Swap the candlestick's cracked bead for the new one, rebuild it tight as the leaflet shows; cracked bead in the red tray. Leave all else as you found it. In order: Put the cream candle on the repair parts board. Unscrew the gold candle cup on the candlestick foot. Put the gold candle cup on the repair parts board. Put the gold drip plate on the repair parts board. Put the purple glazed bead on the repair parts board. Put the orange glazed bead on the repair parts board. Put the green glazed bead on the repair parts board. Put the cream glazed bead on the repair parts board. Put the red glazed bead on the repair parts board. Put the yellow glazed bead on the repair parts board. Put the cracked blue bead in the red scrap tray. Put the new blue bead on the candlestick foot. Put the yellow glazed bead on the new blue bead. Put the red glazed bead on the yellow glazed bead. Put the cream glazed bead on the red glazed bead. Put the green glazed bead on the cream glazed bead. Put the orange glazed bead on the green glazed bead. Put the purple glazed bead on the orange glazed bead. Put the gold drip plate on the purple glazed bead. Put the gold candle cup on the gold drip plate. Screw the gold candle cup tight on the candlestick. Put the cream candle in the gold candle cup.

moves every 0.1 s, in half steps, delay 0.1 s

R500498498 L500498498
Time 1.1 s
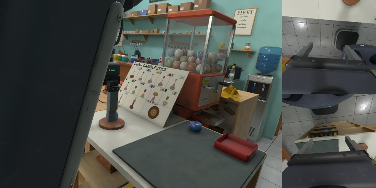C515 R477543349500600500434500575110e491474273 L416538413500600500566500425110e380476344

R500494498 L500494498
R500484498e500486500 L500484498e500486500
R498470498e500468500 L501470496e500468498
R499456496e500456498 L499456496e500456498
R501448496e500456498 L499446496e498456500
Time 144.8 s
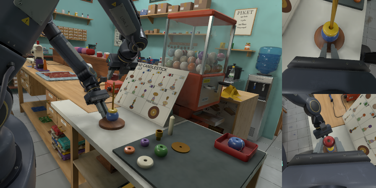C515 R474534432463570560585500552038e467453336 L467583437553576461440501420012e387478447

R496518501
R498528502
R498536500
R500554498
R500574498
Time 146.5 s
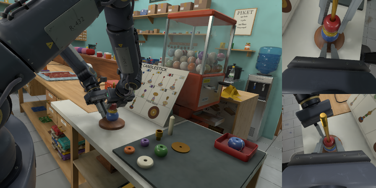C515 R473568433463570561585500552037e480468347 L467583437553576461440500420012e387478447

hold
hold
hold
hold
R501498496
R508490483
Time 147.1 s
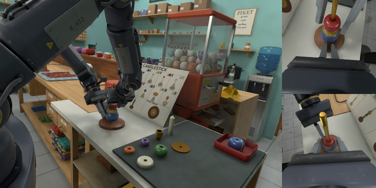C515 R473568433463570560585500552050e481468347 L467583437553576461440500420012e387478447

R519480464
R534472442
R543474425500498500504
R549486414
R547498408500500500507e514484447
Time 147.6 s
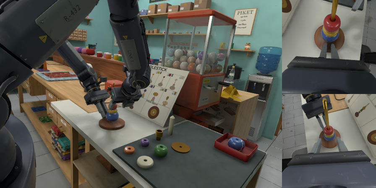C515 R481563419463570560585500553050e482463338 L467583437553576461440501420012e387478447

R548508406e517490452
R547512408500500500504
R550518406
R547520408498498500503
R546518408
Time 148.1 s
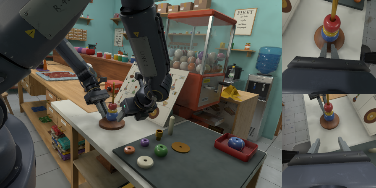C515 R494566395463570561585500552065e487461324 L467583437552576462440501420012e387478447

R546518408500500500503
R546518408
R547518408500500500503
R547518410
R540518421
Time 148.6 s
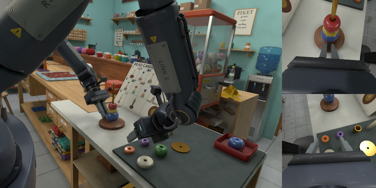C515 R507571370463570561585500552071e493463314 L467583437552576462440501420012e387478447

R531514438
R520508456
R511504479
hold
hold
